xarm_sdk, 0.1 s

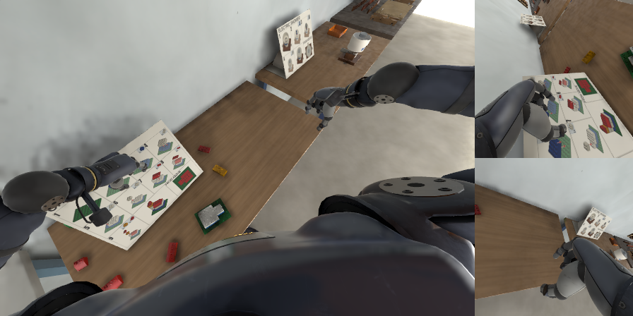R 397 -373 317, 0 1 -100, 100 0 0, 39, tips 15 10 125, 15 84 126, 6 43 74, -10 41 66, -21 39 60. L 395 231 245, 21 17 -96, -63 77 0, 34, tips 15 -13 124, 15 -80 125, 7 -43 74, -10 -40 66, -21 -39 59. Base. Head -17 60. Camera 114 -20 706, 48 -15 -87, -29 -96 0
right.set_servo_cartesian([397.4, -372.7, 316.6, 179.8, -0.3, 90.1])
right.set_gripper_position(344)
right.move_thumb(15.1, 9.7, 124.7)
right.move_index(15.1, 83.8, 125.5)
right.move_middle(6.2, 43.2, 74.2)
right.move_ring(-9.7, 40.5, 65.9)
right.move_little(-21.4, 38.8, 59.9)
left.set_servo_cartesian([395.3, 231.1, 244.6, 179.9, 15.8, -140.8])
left.set_gripper_position(302)
left.move_thumb(15.4, -12.8, 124.1)
left.move_index(15.3, -80.5, 125.4)
left.move_middle(6.7, -43.5, 74.1)
left.move_ring(-9.7, -40.3, 65.9)
left.move_little(-21.4, -38.7, 59.4)
base.move(0.0, 0.0, 0.0)
head.move(-17.1, 60.1)

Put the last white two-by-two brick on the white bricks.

right.set_servo_cartesian([397.3, -372.7, 316.7, 179.8, -0.3, 90.1])
right.set_gripper_position(343)
right.move_thumb(15.4, 9.7, 124.8)
right.move_index(15.2, 84.0, 125.5)
right.move_middle(6.2, 43.2, 73.9)
right.move_ring(-9.7, 40.5, 65.5)
right.move_little(-21.4, 38.8, 59.8)
left.set_servo_cartesian([418.8, 257.8, 282.9, 179.8, 17.6, -145.5])
left.set_gripper_position(300)
left.move_thumb(15.5, -12.7, 124.1)
left.move_middle(6.7, -43.7, 73.4)
left.move_ring(-9.8, -40.4, 65.7)
left.move_little(-21.1, -38.7, 59.4)
head.move(-17.0, 60.1)
